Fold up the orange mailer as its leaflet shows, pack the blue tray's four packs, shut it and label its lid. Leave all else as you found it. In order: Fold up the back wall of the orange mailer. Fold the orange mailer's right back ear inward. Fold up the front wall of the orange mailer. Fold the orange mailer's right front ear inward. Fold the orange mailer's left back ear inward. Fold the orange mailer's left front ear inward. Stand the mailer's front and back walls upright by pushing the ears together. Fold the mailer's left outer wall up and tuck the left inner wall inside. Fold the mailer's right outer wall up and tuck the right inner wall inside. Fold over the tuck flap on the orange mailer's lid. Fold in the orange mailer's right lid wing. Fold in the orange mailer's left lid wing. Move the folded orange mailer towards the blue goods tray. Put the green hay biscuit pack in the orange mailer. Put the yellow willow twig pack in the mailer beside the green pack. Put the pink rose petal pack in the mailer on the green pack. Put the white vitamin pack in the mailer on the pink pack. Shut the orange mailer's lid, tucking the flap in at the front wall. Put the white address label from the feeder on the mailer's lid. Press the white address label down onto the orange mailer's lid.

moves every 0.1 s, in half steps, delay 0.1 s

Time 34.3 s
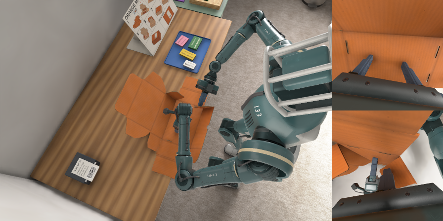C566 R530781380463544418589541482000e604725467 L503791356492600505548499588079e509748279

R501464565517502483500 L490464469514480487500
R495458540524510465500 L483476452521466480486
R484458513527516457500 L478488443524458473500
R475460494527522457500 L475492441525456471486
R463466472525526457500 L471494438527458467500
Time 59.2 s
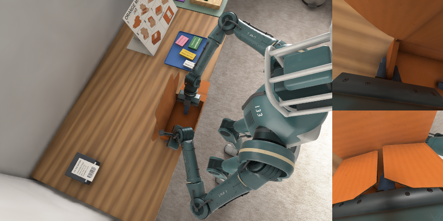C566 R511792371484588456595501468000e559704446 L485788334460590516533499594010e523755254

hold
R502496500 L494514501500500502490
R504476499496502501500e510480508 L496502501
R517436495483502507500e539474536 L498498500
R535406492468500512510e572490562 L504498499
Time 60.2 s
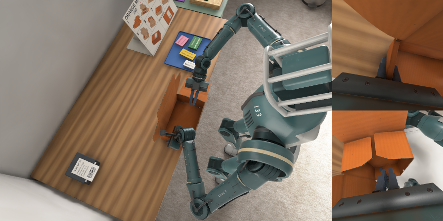C566 R519770377476562426596502471008e586712464 L487788333459590515533499594009e524755253

R539504591462500539500 L509500496
R554526584475508543500 L509502496
R559542571483514542492 L508504499500500498504
R554542549492514532500 L504504499
R543536535498512523500 L502504500500500500500
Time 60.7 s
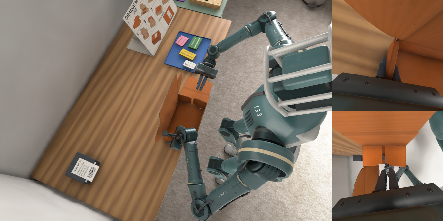C566 R530773398460528413591525466008e618727467 L489788333460590515533499594009e525755252

R537532526501512516500
R537532526501512514500 L502506498500500500506
R541530523504512511500 L502508500
R545530524509512506500 L500510500
R544528520511514504500 L500512500500500502500
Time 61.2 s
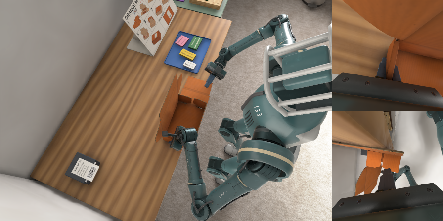C566 R541781406446520418581539456000e633730464 L489788333460591515533499594009e525755252

R542528521511514504500 L500514500500500502507
R544528520513514504500
R546528520514516501500 L500516498
R548530520514518499500 L500518498
R544528519512516500500 L500520498
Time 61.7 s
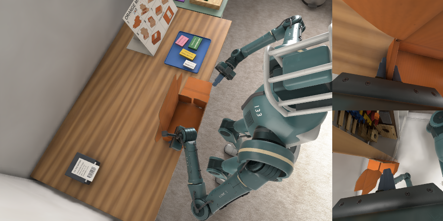C566 R553788412435527429573547451000e648728460 L489788333461591515533499594009e525755252

R528518511508510499500
hold
hold
hold
R481530507500504500500e503546481
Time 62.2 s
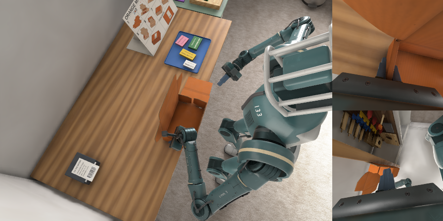C566 R560792414430531436569550448000e655726456 L489788333461591515533499594009e525755252

R462554513500508500500e498584466
R446540508e487578472
R445504500502502502500e479550485
R460458495508494511500e496520491
R481426493516488520500e514502489
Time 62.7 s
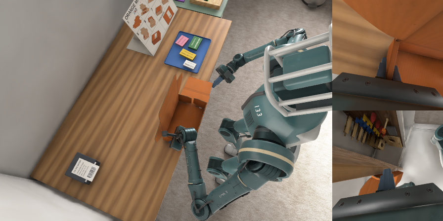C566 R550798416427531438567551446000e653741451 L489788333461591515533499594009e525755252

R484418491526480530500e511498494
R477426486533478537500e496502501
R471440483536476542500e484510503
R468452481536478544510e480518502
R470462481536482544507e482528493
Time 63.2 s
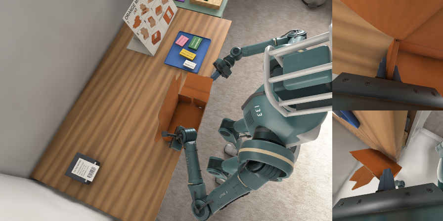C566 R544780413430526433556579473000e653742450 L489788333461591515533498594009e525755252

R472466481537484546509e486532488
R474468480537486546500e487532484
R473470476536490544514
R466468470529494535500
R457468465519496525516
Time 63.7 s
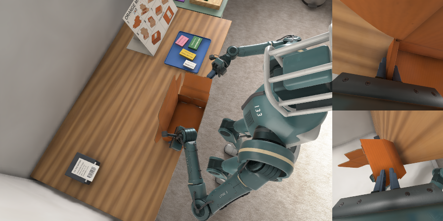C566 R536770407430520431515598512019e648751447 L489788333461591515533498594009e525755252

R453478466508498513500
R455484465503498506519
R458492467
R460496469500500498519
R464500472502500498500
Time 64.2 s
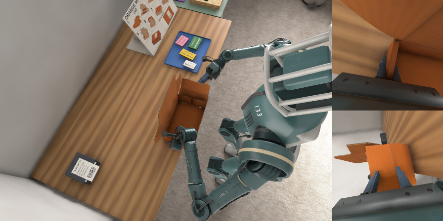C566 R525765397430517431506598518050e636755449 L489788333461591515533499594009e525755252

R467502473504502499519
R469506475504502497500
R469510473504500497520
R464518470509500496500
R461522466515500493500
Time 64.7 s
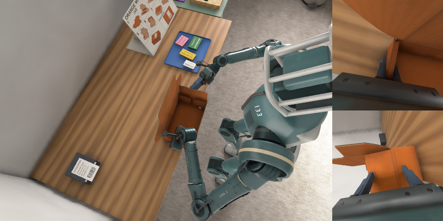C566 R517766391430520431507597521082e628757449 L489788333461591515533499594009e525755252

R472520468530500488500e441482523
R485520474545498482496
R493520481553500478500
R493522483555500478492
R493526485557500478500
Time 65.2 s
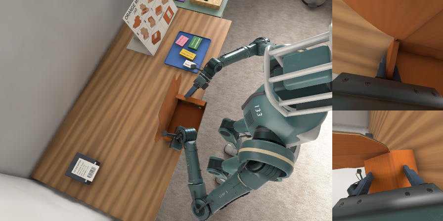C566 R512770384434548442518585550084e612755452 L489788333461591515533499594009e525755252

R493528485559500477492
R496528491559500477500
R497528492557498478489
R500534500557498478500
R500534502553500478484
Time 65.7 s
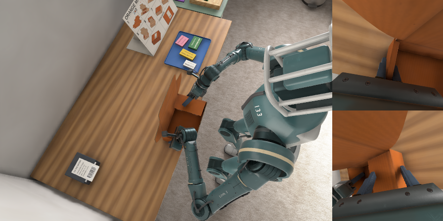C566 R511777382448584482531537587062e584755443 L489788333461591515533499594009e525755252

R501534506542500482500
R500534510527498489490
R495544515519498491490
R491550520519500491478
R493536518513500494500
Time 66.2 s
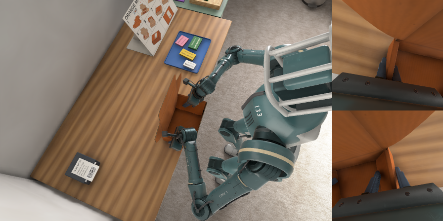C566 R510784384458590508533507594039e576754438 L489788333461591515533499594009e525755252

R498516513506498497479
R501510516
R503510518503500495490
R503508518505500495490
R503508518508500497490
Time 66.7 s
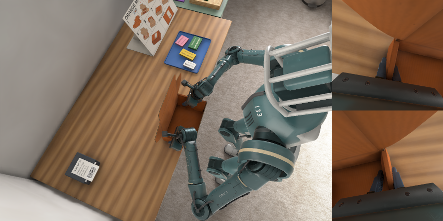C566 R510787386459590512533503594024e576754439 L489788333461591515533499595009e525755252

R503506516506502497490
R502506514506502497490
R502504512506502497491
R502502510506500497492
R501502508504500497493
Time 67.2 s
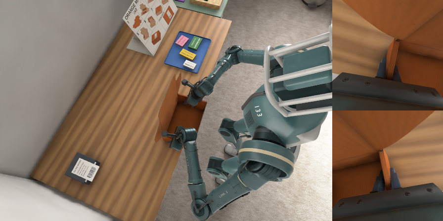C566 R510787387459590513533501594014e577754439 L489788333461591515533499595009e525755252

R499504506504500497494
R499504504502500498495
R499504504502500498495
R499504504502500498497
R494510503
R491516504500498498500
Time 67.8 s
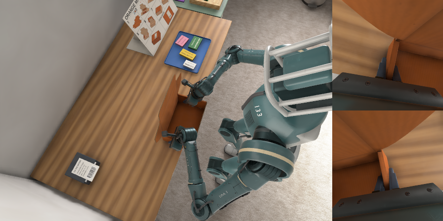C566 R510786388460590514533500594009e576754439 L489788333461591515533499595009e525755252

R490526502
R492536503500500498508
R494540503
R498532500500500498500
R498532500
